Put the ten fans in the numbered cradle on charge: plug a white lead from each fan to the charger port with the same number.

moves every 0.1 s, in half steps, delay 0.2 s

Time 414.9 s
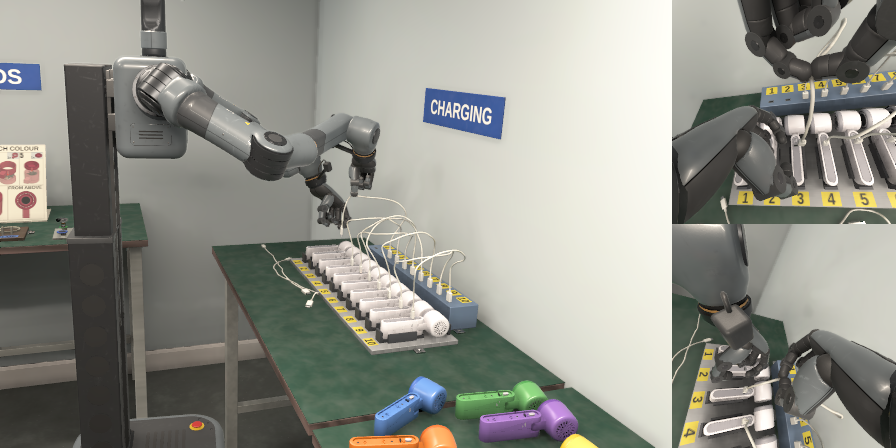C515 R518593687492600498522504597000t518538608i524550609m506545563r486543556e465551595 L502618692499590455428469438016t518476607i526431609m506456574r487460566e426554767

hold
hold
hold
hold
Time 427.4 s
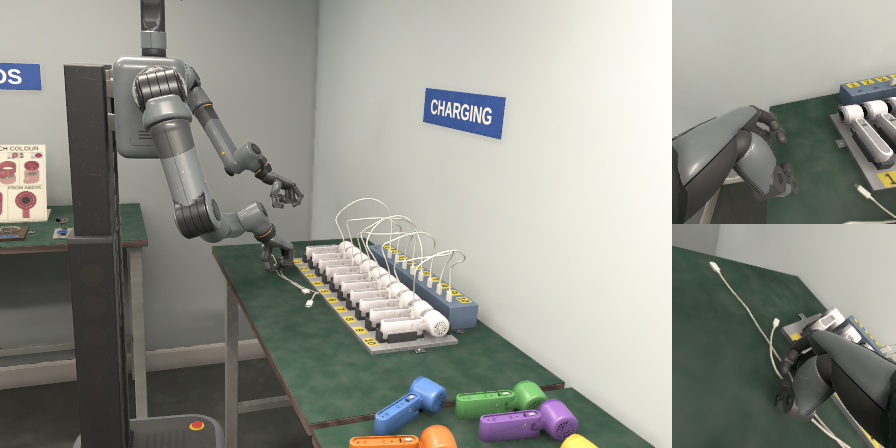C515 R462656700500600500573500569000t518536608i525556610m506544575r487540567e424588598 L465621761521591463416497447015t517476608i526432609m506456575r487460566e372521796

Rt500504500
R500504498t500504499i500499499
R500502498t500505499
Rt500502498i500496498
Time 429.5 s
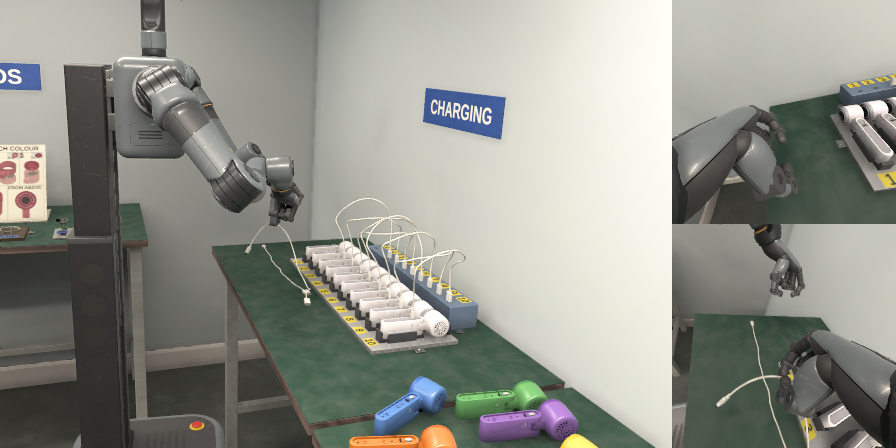C515 R461617696477597501536507593000t518540608i524552610m506545564r486542556e449565584 L465621761521591463415497447015t517476608i526432609m506456575r487460566e372521796

R528416431499480512500 L509508439
R530420427499482512500 L513512415
R530422425499482512500 L513514398e542558494
R532424425499482510500 L513514394e547562490
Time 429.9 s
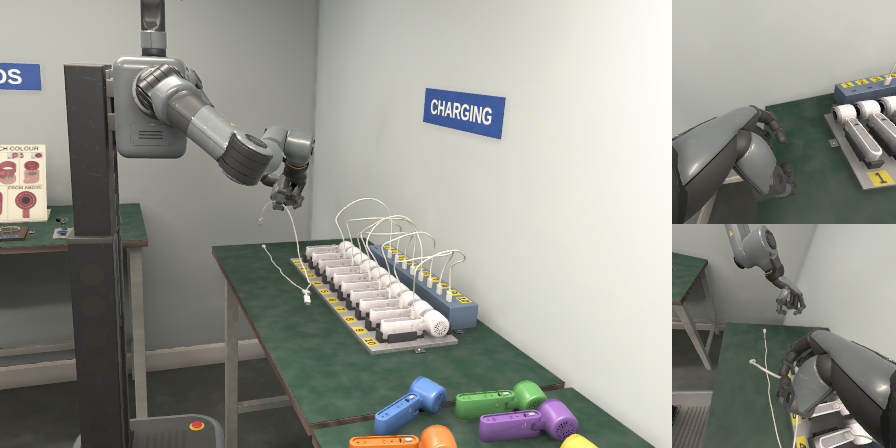C515 R466598683468595496519510598000t518540608i524552610m506545563r486543556e454549574 L466622754521591463416497447015t517476608i526432609m506456575r487460566e374525796

R532424427499482510500 L513514396e547572482
R530422429497482510500 L513516396e548574476
R528420435497482510500 L511516397e550574470
R525426446497484510500 L513514398e551574461
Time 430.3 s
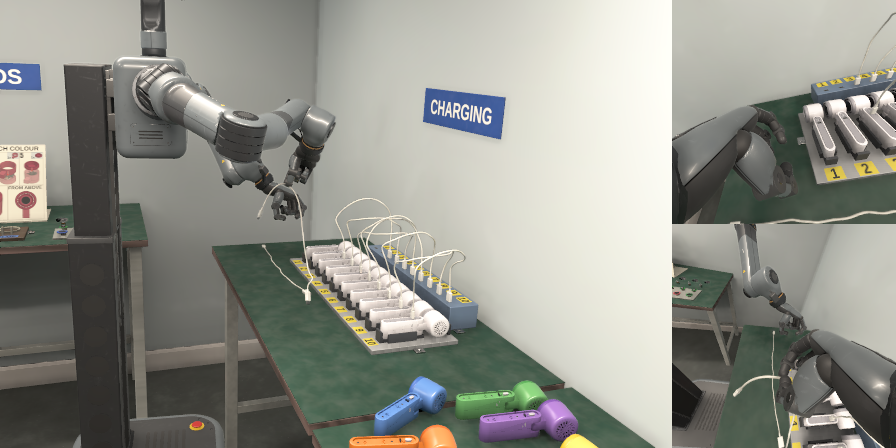C515 R472579665461592491503511599000t518540608i524552610m506545563r486543556e452534565 L469625729521591463415498447015t517476608i526432609m506456575r487460566e386543793

R522434456497486508500 L513514396e552572453
R515442469497488508500 L515514394e553570445
R510454479499492506500 L515514394e553566437
R505470490498494504500 L513516396e550562431
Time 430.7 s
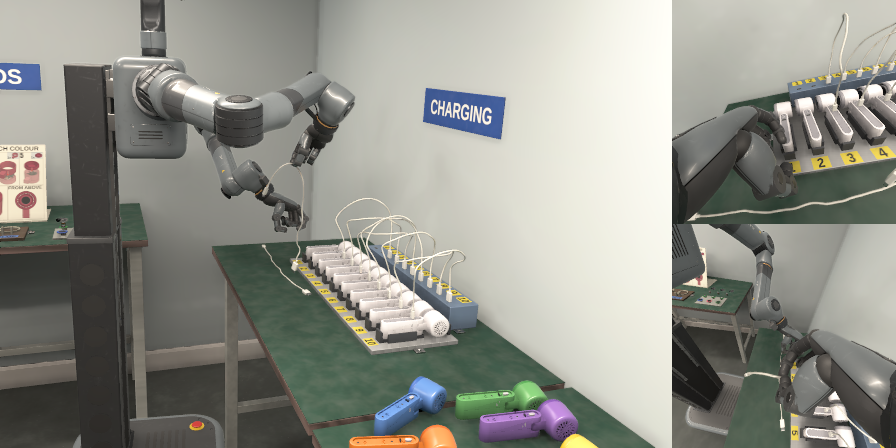C515 R476566655457589485493513599000t518540608i524552610m506545563r486543556e453529564 L472628709521591463415498447015t517476608i526432609m506456575r487460566e395555786

R502482496 L513514400498500498500e546554430
R500492500 L512512403e542546428
L509510417e534536433
L507508441e524524450
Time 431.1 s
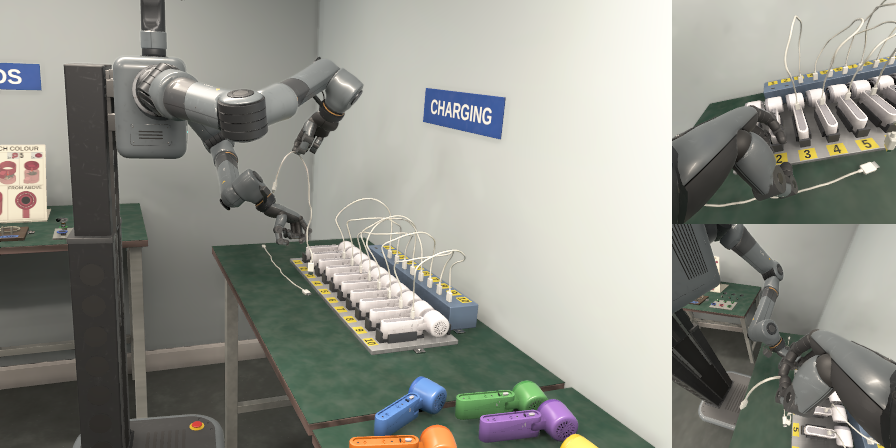C515 R478558652455588483488513598000t518540608i524552610m506545563r486543556e454527565 L475631684521590462415498447015t517476608i526432609m506456575r487460566e408571767

L505504467
hold
hold
L500500502
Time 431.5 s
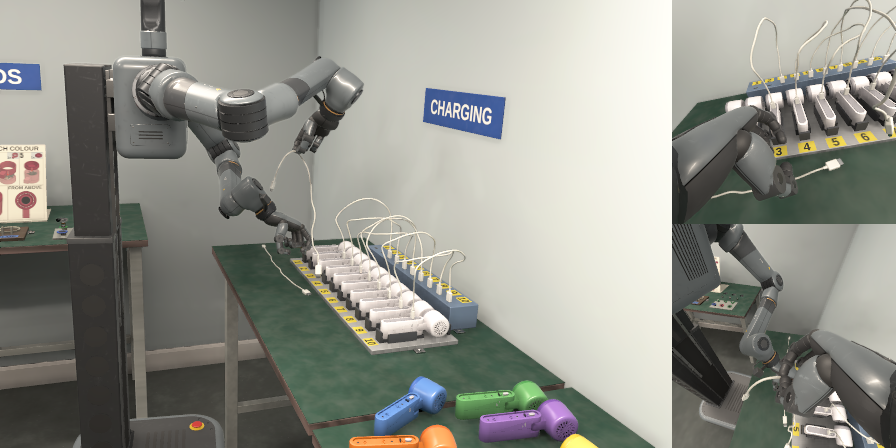C515 R478558652455588483488513598000t518540608i524552610m506545563r486543556e454527565 L477633673521590462415498447015t517476608i526432609m506456575r487460566e411574760

hold
hold
hold
hold
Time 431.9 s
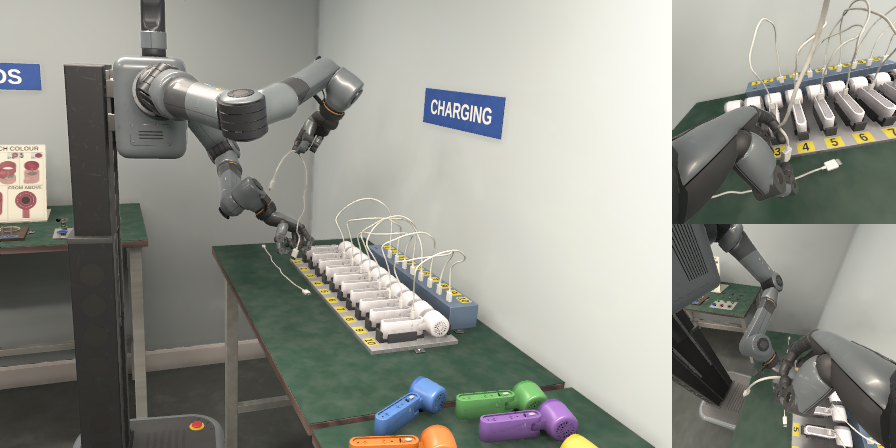C515 R478558652455588483488513598000t518540608i524552610m506545563r486543556e454527565 L477633673521590462415498447015t517476608i526432609m506456575r487460566e411574760

hold
hold
hold
R500500498
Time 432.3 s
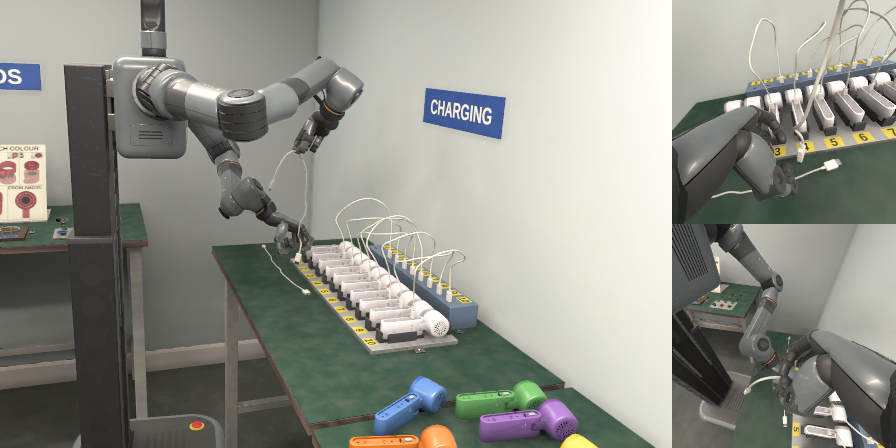C515 R478558652455588483488513598000t518540608i524552610m506545563r486543556e454527565 L477633673521590462415498447015t517476608i526432609m506456575r487460566e411574760

hold
hold
hold
hold
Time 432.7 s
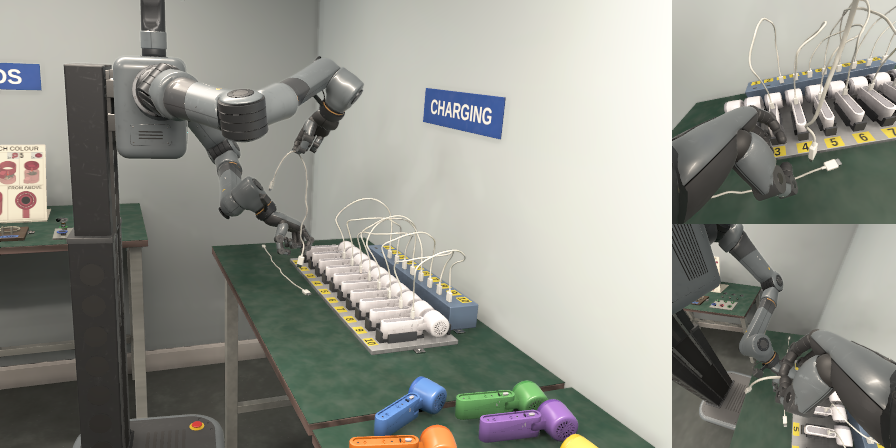C515 R478558652455588483488513598000t518540608i524552610m506545563r486543556e454527565 L477633673521590462415498447015t517476608i526432609m506456575r487460566e411574760

hold
hold
hold
R500500502
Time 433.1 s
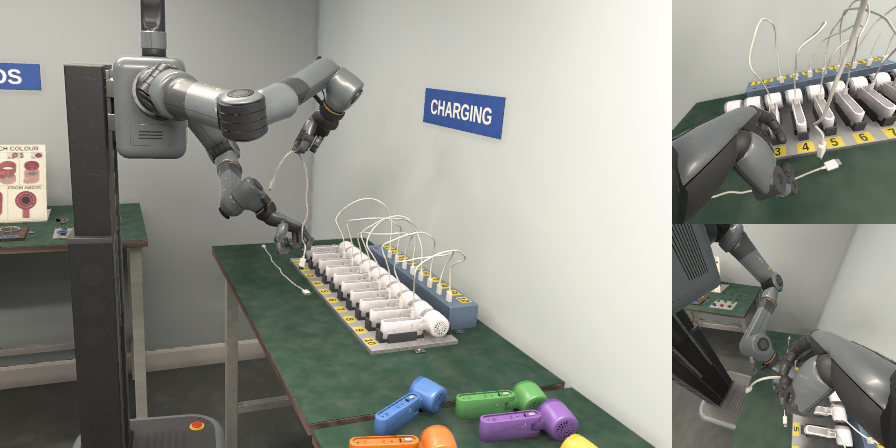C515 R478558652455588483488513598000t518540608i524552610m506545563r486543556e454527565 L477633673521590462415498447015t517476608i526432609m506456575r487460566e411574760

hold
hold
hold
hold
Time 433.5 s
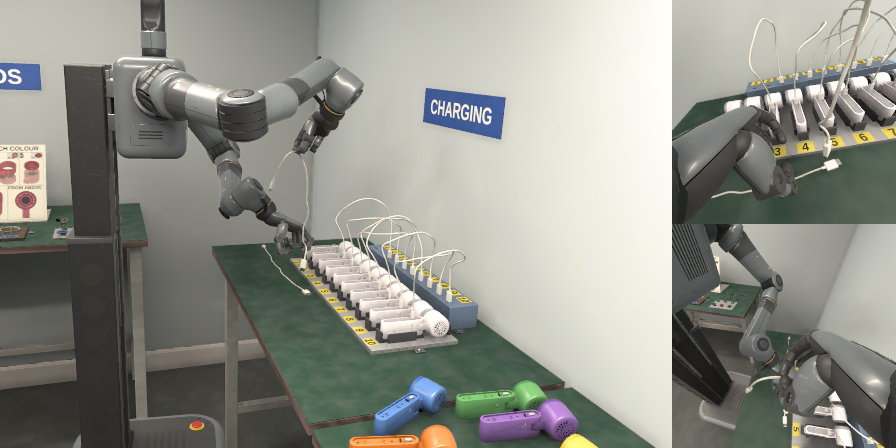C515 R478558652455588483488513598000t518540608i524552610m506545563r486543556e454527565 L477633673521590462415498447015t517476608i526432609m506456575r487460566e411574760

hold
hold
hold
hold
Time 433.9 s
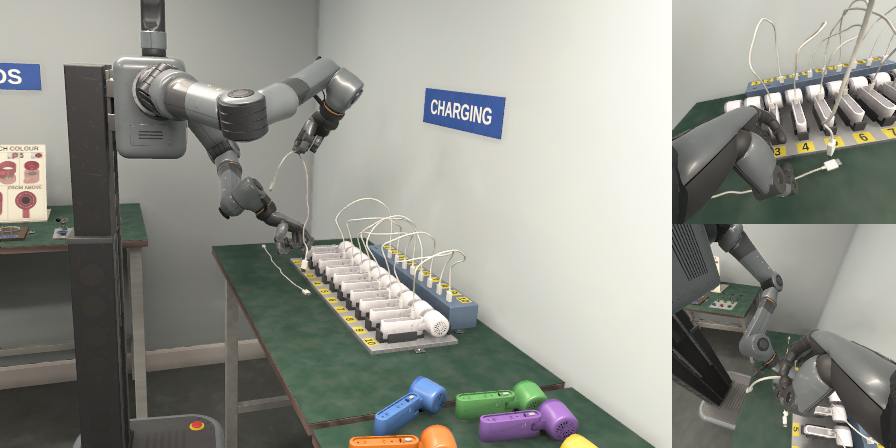C515 R478558652455588483488513598000t518540608i524552610m506545563r486543556e454527565 L477633673521590462415498447015t517476608i526432609m506456575r487460566e411574760

hold
hold
hold
hold
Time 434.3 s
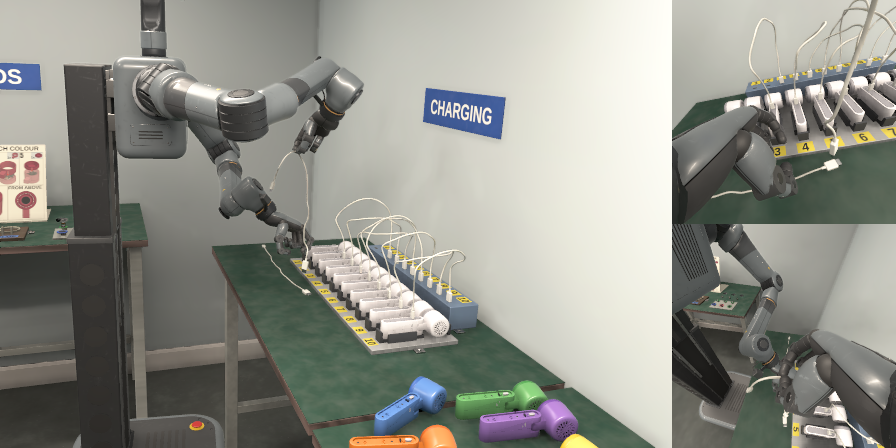C515 R478558652455588483488513598000t518540608i524552610m506545563r486543556e454527565 L477633673521590462415498447015t517476608i526432609m506456575r487460566e411574760

hold
hold
R500498500500504500500 L503502492500494502500
R500498502500508500500 L506504479500488504500
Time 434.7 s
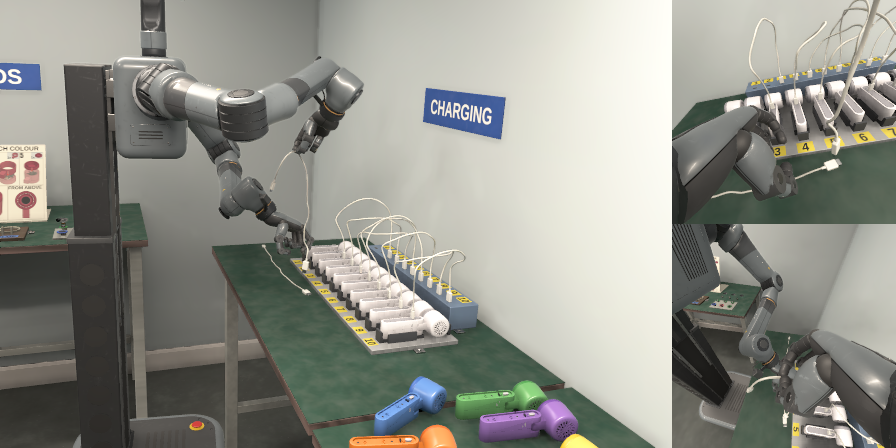C515 R478558652455588483488513598000t518540608i524552610m506545563r486543556e454527565 L477633673521590462415498447015t517476608i526432609m506456575r487460566e411574760

R500500502500512500500 L511506463500480504500
R498500502500516500500 L514508453501476506500
R498500500500516500500 L512508451501476506500e518520426
R498500502500514500500 L510506459501478506500e516512434
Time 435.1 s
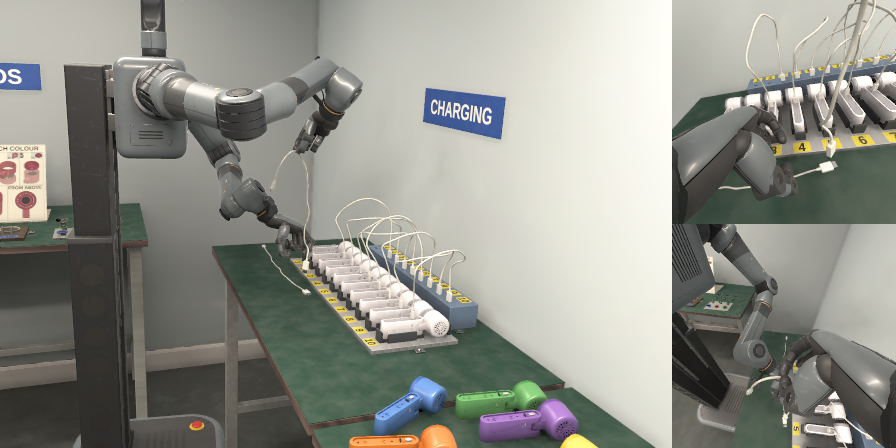C515 R478558653454588485495514599000t518540608i524552610m506545563r486543556e453526564 L479634668523591465422496438015t517476608i526432609m506456575r487460566e413579749

R500500504500512500500 L508504471500484504500
L505502484500490502500
L502502496
hold
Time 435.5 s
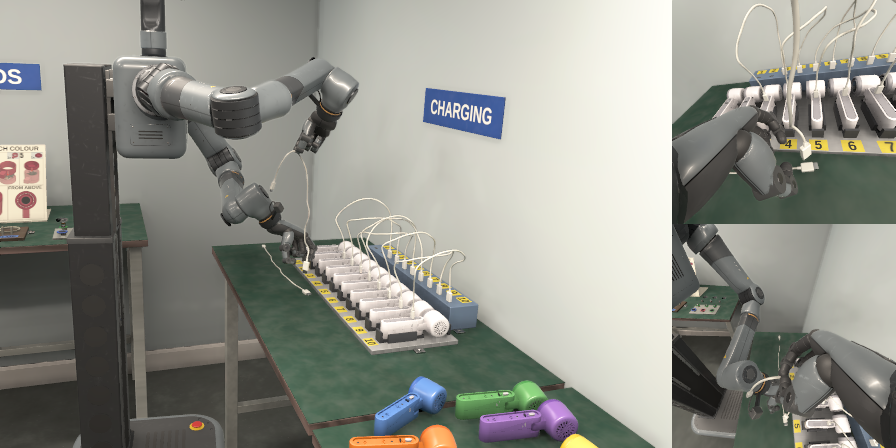C515 R478558653453588490504514599000t518540608i524552610m506545563r486543556e451525562 L481635660524592468431493428015t517476608i526432609m506456575r487460566e415581740

L500500500
hold
hold
hold
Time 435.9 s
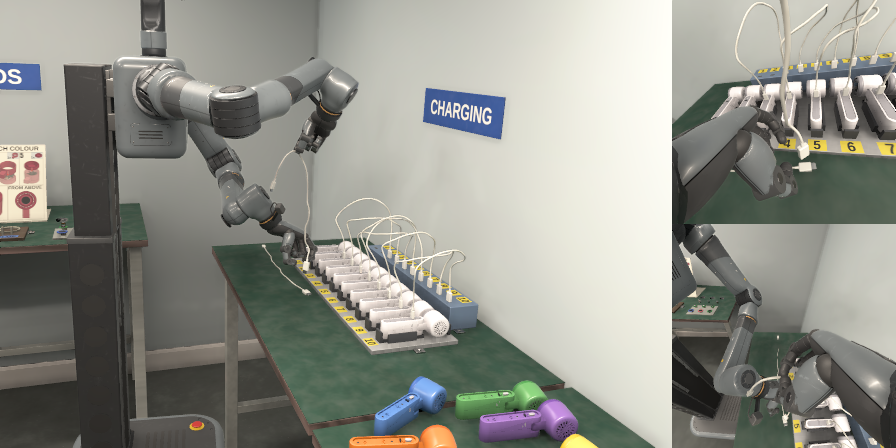C515 R478558653453588490504514599000t518540608i524552610m506545563r486543556e451525562 L481635659524592468432493427015t517476608i526432609m506456575r487460566e415581738

hold
R498500500500502500500
hold
hold
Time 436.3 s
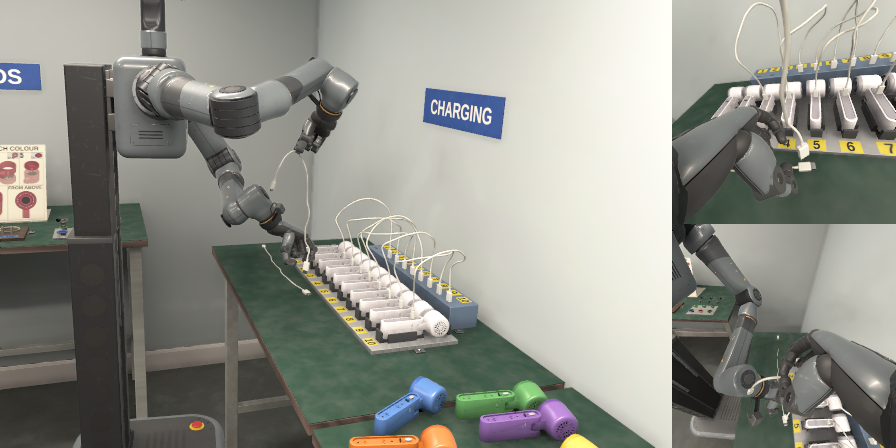C515 R478558653453588490504514599000t518540608i524552610m506545563r486543556e451525562 L481635659524592468432493427015t517476608i526432609m506456575r487460566e415581738

hold
hold
L515500483500492502500t500495500i500505500
L525500466500486504500
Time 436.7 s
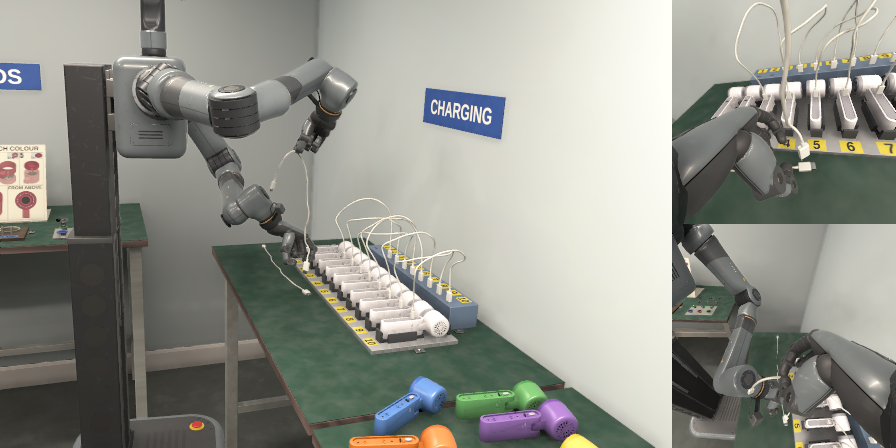C515 R478558653453588491505514599000t518540608i524552610m506545563r486543556e451525562 L481635659524592468432493427015t517476608i526432609m506456575r487460566e415581738

L519500468500482504500i500505500
L510500481502484504500i500505500
L503498494502490502500t500499500i500505500
Lt500499500i500505500
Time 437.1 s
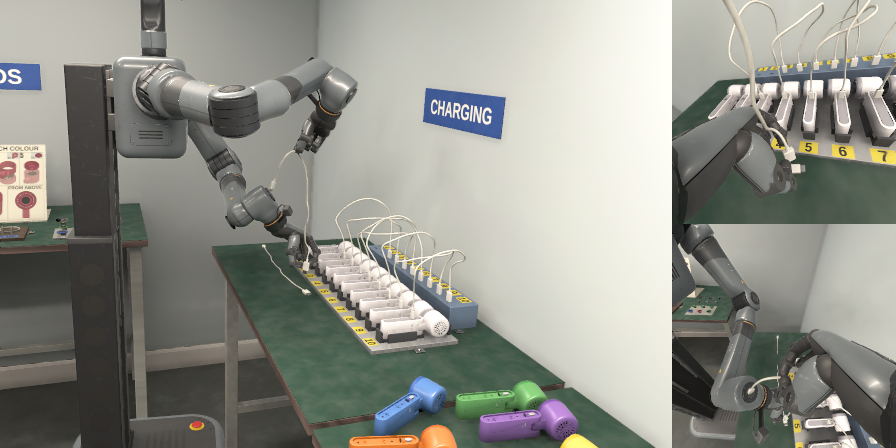C515 R478558653453588490505514599000t518540608i524552610m506545563r486543556e451525562 L485636654525592471440491420008t517471608i525437609m506456575r487460566e417581727

R500498504 Lt500497500i500505500
Lt500497500i500505500
R500500500 Lt500496500i500505500
Lt500496500i500505500
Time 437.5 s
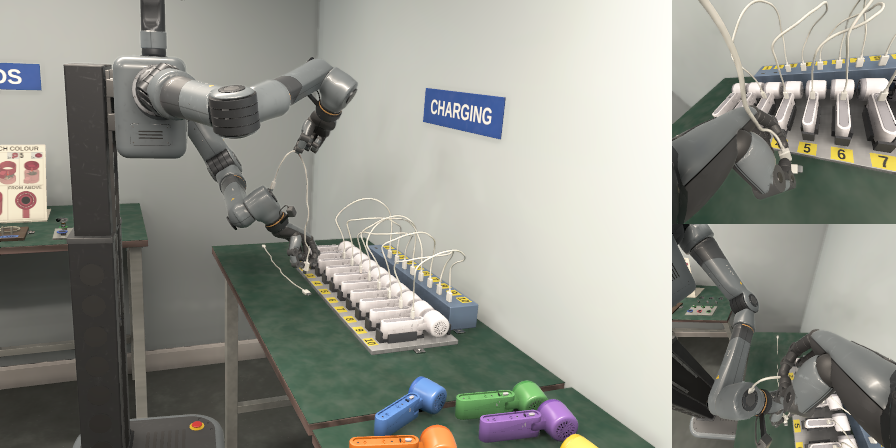C515 R478558653453588490505514599000t518540608i524552610m506545563r486543556e451525562 L485635654525593473443492418003t518469608i525443609m506456575r487460566e417581726

Lt500499500i500502500
Lt501495497i500505496m500500499r500500499
Lt502489494i499510492m500500497r500500497
R500502504500500498500 L497496512500502500500t503485492i499514490
